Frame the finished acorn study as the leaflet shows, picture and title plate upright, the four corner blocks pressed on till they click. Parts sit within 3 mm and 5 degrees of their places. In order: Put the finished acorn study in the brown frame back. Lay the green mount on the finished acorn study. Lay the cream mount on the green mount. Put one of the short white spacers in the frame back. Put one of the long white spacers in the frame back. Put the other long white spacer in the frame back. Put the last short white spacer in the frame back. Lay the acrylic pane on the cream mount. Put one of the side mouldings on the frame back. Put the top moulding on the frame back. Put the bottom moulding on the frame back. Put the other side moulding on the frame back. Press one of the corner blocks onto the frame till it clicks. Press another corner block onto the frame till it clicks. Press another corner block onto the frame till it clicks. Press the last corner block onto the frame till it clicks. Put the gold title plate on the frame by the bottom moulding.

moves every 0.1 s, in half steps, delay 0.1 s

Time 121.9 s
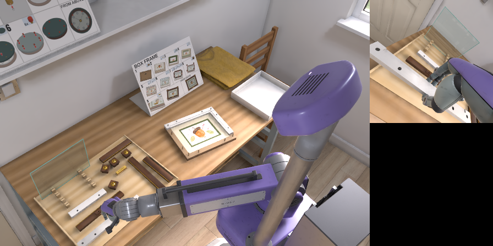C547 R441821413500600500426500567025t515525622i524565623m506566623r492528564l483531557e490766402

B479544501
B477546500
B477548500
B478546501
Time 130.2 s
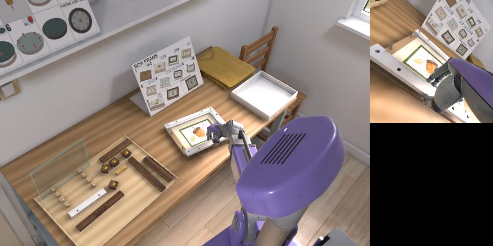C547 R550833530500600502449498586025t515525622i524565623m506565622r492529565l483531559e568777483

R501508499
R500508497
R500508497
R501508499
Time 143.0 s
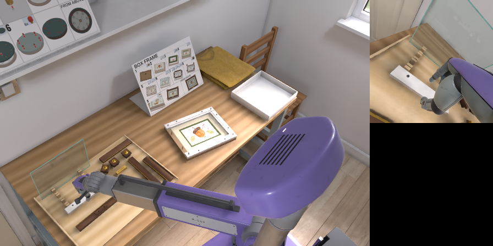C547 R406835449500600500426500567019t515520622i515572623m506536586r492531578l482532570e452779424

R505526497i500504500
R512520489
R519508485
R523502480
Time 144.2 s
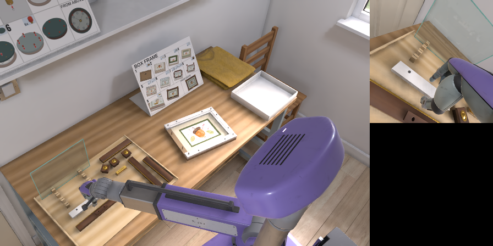C547 R414836444500600500426500567021t515520622i515575623m506536587r491532579l481533571e460780419

R541484544
R542486546
R539488540
R532490534
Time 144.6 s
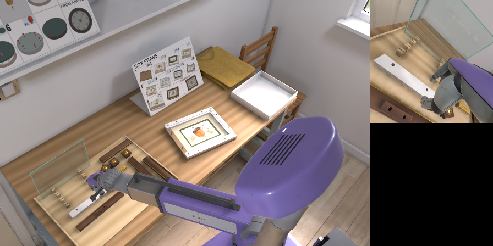C547 R421833453500600499426500567021t515520622i515575623m506536587r491532579l481533571e466777426

R521492521
hold
hold
R501498501
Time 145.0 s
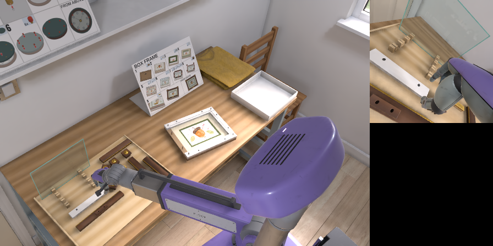C547 R425832456500600500426500567021t515520622i515575623m506536587r491532579l481533571e470776430

hold
R501502501
R501512501500502500500
R500524503500504500500
R500530503
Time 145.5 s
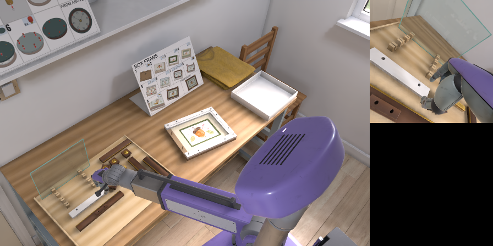C547 R424834457500600500427500568021t515520622i515575623m506536587r491532579l481533571e469777430

R501530501
R501524501
R501518501
R503510500
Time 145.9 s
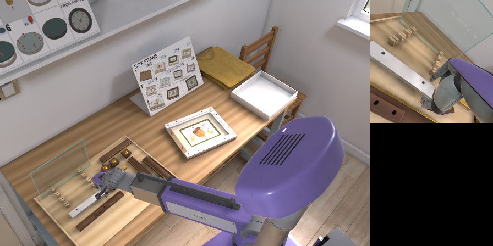C547 R424839457500600500427500569021t515520622i515575623m506536587r491532579l481533571e469782430

hold
hold
hold
Rt500503500i500495500
Rt500506500i500493500
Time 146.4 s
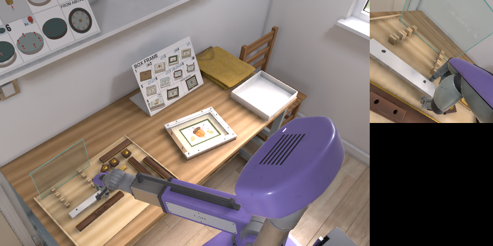C547 R424841457500600500427500569021t515520622i515575623m506536587r491532579l481533571e469783430

Ri500492500
Rt500505500i500492499
Rt500504500i500493499
Rt500503499i500497500m500500499l501500500
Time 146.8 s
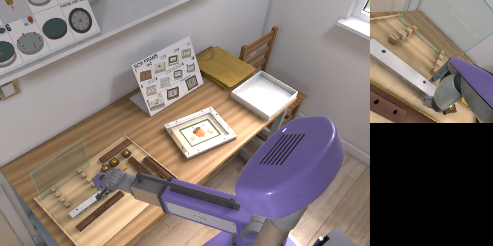C547 R424840457500600500427500569012t515525622i515567623m506536587r491532579l481533571e469783430

Rt500505498i500496499m500499496r501499496l501499497
Rt501506498i501495499m500498496l501499496
R500494500m500498496r500499496l501499496
R500476497m500498496r500499496l501500497
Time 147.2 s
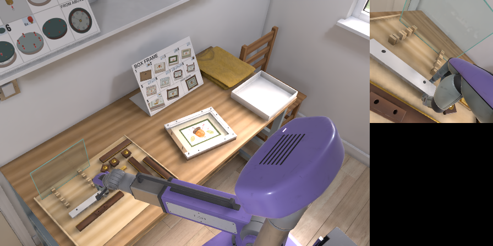C547 R424840457500600500427500569011t515525622i515567623m506535584r492531576l482532567e469783430

R497456495497500503500t500505499m500499496r500499496l501500497
R494440489496500504500
R488430487495500506500m500500497r500500497
R483428483495500506500
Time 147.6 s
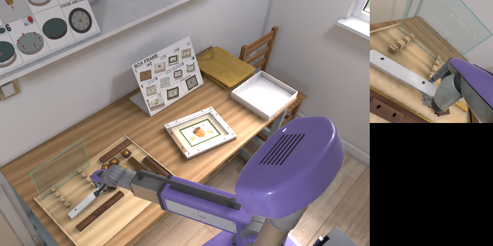C547 R423831456498600498427500569010t515525622i515567623m506534580r492530572l483531564e468777429

R477430477495500506500
R474434472495500506500
R471438466493500505500
R467444462493500505500
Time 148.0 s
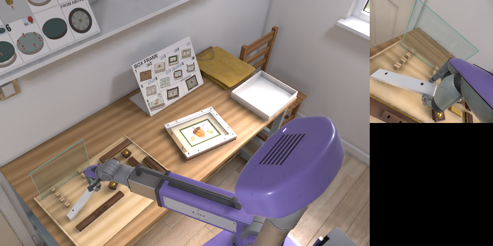C547 R418818450494600494427500569010t515525622i516567623m506534578r492530571l482531563e466766427

R461448460495500506500
R458454457493500507500
R458460454493500507500
R458462454495500506500
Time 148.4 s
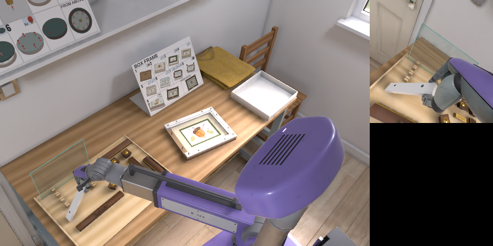C547 R409808442491599490428500569010t515525622i516567623m506534578r492530571l482531563e461757422

R461458457496500504500
R476444473496500504500
R489434488
R501440499
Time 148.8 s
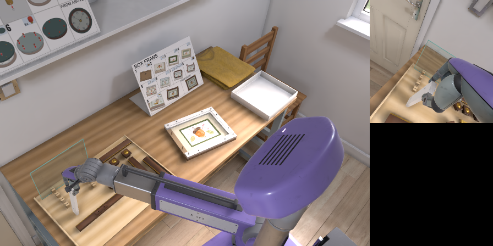C547 R402798434488598487428500569010t515525622i516567623m506534578r492530571l482531563e455750416

R503456500
R503476500
hold
hold
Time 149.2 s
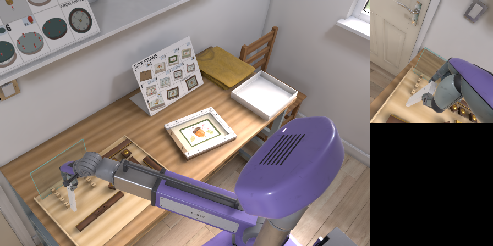C547 R402791434488598487428500569010t515526622i516566622m506534578r492530571l482531563e455743416

R511498518500506497500
R519498536501512496500t502509498i501492499m500499499r500499497l501500500
R528498552502518494500t502511497i501490498m501499496r500499496l501500497
R533500559504520493500i501490498l501500496
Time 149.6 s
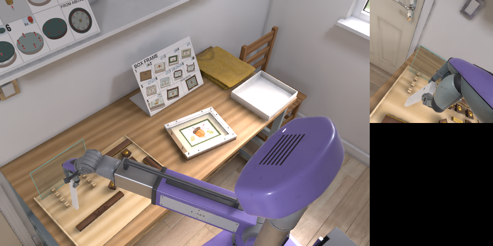C547 R404791439489599488431501573009t515526622i516566623m506534578r492530571l483531563e455743418

R536500562502522491500m500499496r500499496l501500496
R536498562502522491500i501490498m500499496r500500496l501500497
R537498560502522491500t500510497m500499496r500500496
R540498560502522491500
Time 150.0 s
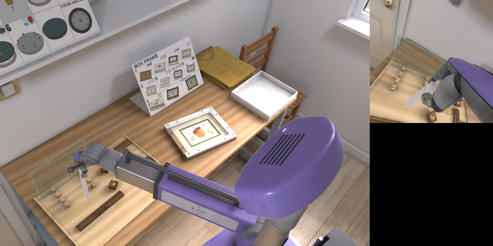C547 R411791451493599491443503582008t516526622i515566623m507533573r492529566l483531558e457742425

R543498557501522493500
R546498557502522491500
R546500554502522491500
R546500554502524491500
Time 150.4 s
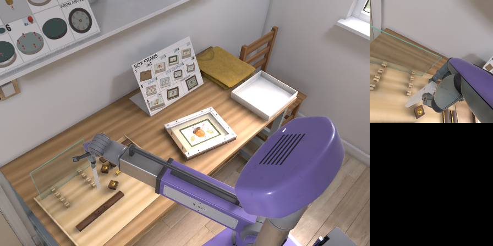C547 R420791463497600493457506590007t515527622i515566623m507532571r492529565l483531557e459741432

R547498553502524491500
R550498552502524491500
R554498551501524490500
R554500548501524490500
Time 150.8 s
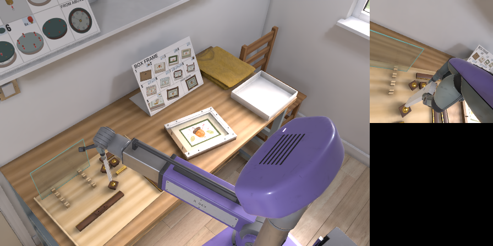C547 R429792474501600494473507596007t515527621i515565623m507532571r492529565l483531557e461741439

R554500548501522490500
R555500546502522491500
R556498545502524491500
R558498541501524490500
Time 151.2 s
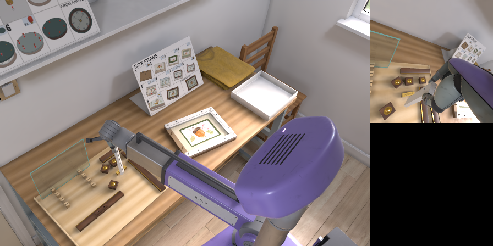C547 R440792484507600493489507599006t515527621i515565622m507532571r492529565l483531557e464741446

R560500540501524490500
R560500540501524490500
R562500539501526490500
R562500536498526490500
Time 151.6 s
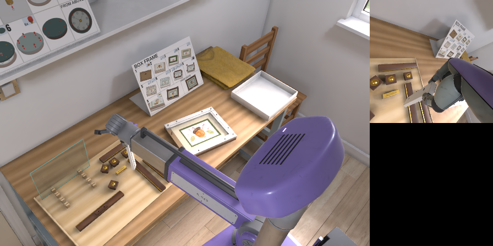C547 R452792493512599492507507599006t515527621i515565622m507532571r492529565l483531557e468741453

R564500533498526490500
R566498532499524489500
R567498530501524490500
R567500530501526490500
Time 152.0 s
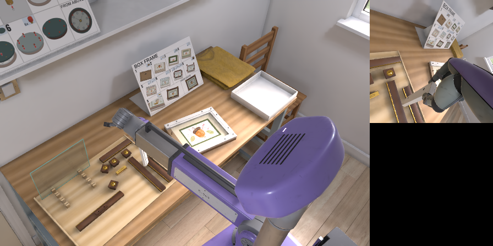C547 R465793500517598489525507597006t515527621i515565622m507532571r492529565l483531557e472742460

R567500527499528489500
R567500525499528489500
R569500522498526490500
R571500520498526490500
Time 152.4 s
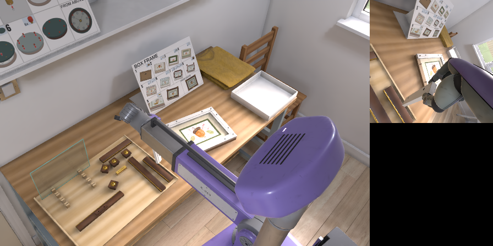C547 R478793505521597485544505590006t515527621i515565622m507532571r492529565l483531557e476743468

R572500519498528487500
R570500517498530487500
R566502513497528489500
R563506511498526490500
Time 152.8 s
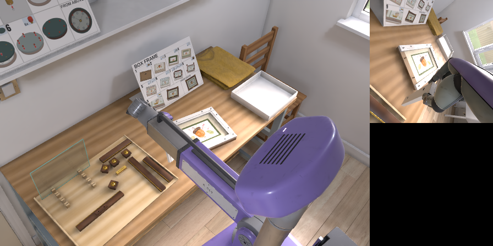C547 R494794509524594478563502578006t515527621i515565622m507532571r492529565l483531557e484745477

R546518506498518493500
R527532503498510496500
R511536499500504497500
R503534500
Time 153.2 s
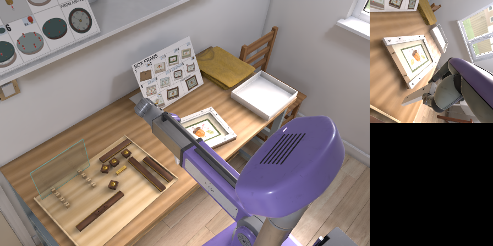C547 R500798510525593475570500572006t515527621i515565622m507532571r492529565l483531557e487749480

R501518501
R503506500
hold
R501498499
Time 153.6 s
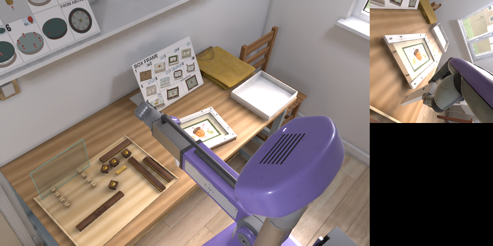C547 R500802510526593475570500572006t515527621i515565622m507532571r492529565l483531557e486753481

hold
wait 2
R503502500
R503506500
R501510499
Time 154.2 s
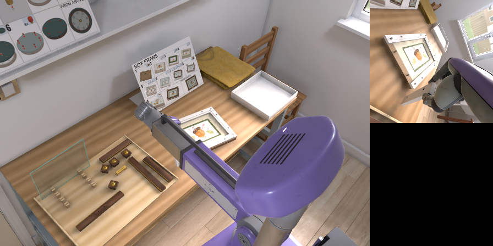C547 R500802510526593475570500572006t515527621i515565622m507532571r492529565l483531557e486753481

R501510499
R501508499
R503508500
R503508500
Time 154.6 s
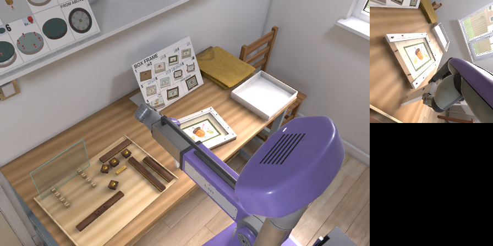C547 R500805510526593475570500572006t515527621i515565622m507532571r492529565l483531557e486755481

R503510500
R501510499
R501510499
R503508500
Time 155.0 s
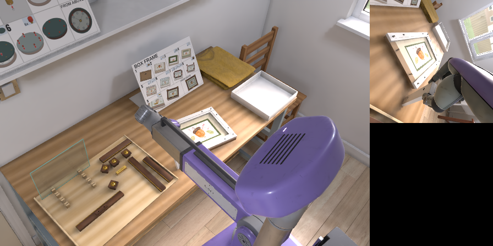C547 R500807510526593475570500572006t515527621i515565622m507532571r492529565l483531557e486757481

R503508500
R503510500
R501510499
hold
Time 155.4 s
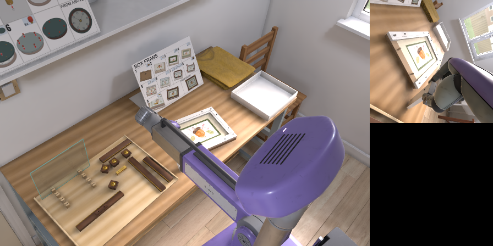C547 R500809510526593475570500572007t515527621i515565622m507532571r492529565l483531557e486759481

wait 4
R503500500
hold
hold
hold
R489500512
